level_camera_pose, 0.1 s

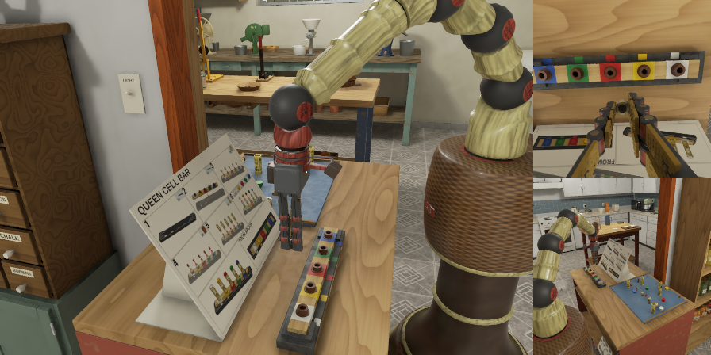R 38 466 717, 0 100 1, -31 1 -95, 19. Base. Camera 595, -2 42 91, 100 4 0
R510617429500600501469501405019 B500500500

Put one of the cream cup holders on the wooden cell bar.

R510617415500600500469500405010
